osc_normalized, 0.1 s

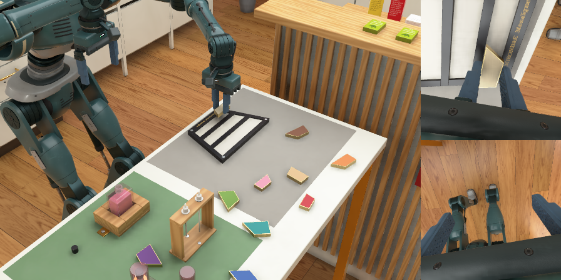R 375 -183 239, 0 0 -100, 0 -100 0, 110. L 603 75 46, 1 0 -100, -99 11 -1, 26. Base. Camera 1217 -1051 911, -40 68 -61, 87 50 0

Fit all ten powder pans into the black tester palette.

[0.000, 0.000, 0.000, 0.000, 0.000, 0.000, -1.00, 0.002, -0.003, -0.022, 0.000, 0.000, 0.000, 0.67, 0.000, 0.000, 0.000]
